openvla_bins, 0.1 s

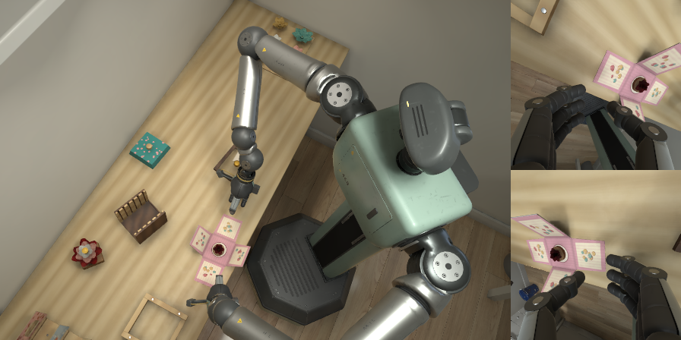R -70 125 1478, -25 68 69, 28 -63 73, 30, tips 0 -25 145, 23 23 146, 0 23 147, -23 23 146. L -121 392 1355, -14 7 99, 4 -100 8, 30, tips 0 25 145, 23 -23 146, 0 -23 146, -23 -23 147. Base. Camera 1494, 12 -40 -91

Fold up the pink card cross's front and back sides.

128 128 128 128 128 128 62 128 128 128 128 128 128 128 128 128 128 128 128 115 121 131 129 139 149 61 128 128 128 128 128 128 128 128 128 128 128 128 128 128 128
